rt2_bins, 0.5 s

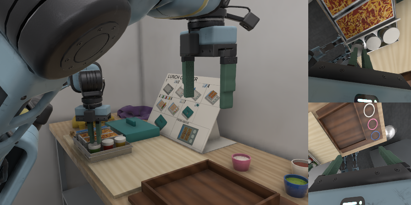R 481 -307 295, 0 0 -100, 0 -100 0, 110. L 343 160 81, 0 0 -100, 87 -50 0, 14. Base. Camera 214 -699 380, 38 90 -20, 92 -39 -3

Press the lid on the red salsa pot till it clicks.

0 128 128 128 128 128 128 0 161 134 121 128 128 128 223 128 128 128
